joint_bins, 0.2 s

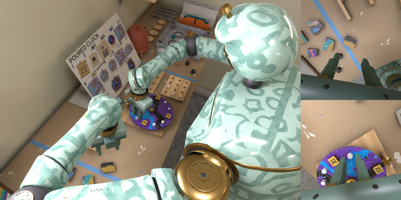R joints 74 24 -89 106 102 -107 36, 404 -62 73, 0 0 -100, 99 -17 0, 21. L joints 94 47 -97 129 113 -102 80, 364 172 157, 1 0 -100, -56 -83 -1, 50. Torso joints 335. Base. Camera 79 463 867, 31 -59 -75, -84 -54 9

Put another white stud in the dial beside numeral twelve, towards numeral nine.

134 151 131 144 137 126 122 49 128 128 128 128 128 128 128 116 128 128 128 128
